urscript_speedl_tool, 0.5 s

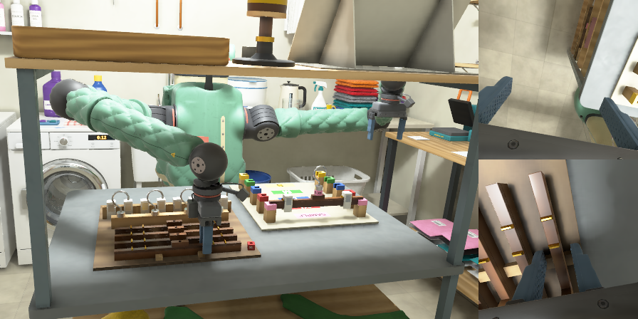R -57 470 939, 0 100 0, 26 0 -97, 32. L 541 292 1504, 0 100 0, -97 0 -26, 110. Base. Camera 500, 1 26 97, 100 -5 0

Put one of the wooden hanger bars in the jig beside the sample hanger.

speedl(in_tool([0.000, 0.001, 0.001, 0.00, 0.00, 0.00]), a=5) # right
rq_move(255) # right
speedl(in_tool([0.000, 0.000, 0.000, 0.00, 0.00, 0.00]), a=5) # left
rq_move(0) # left
set_base([0.000, 0.000, 0.000])
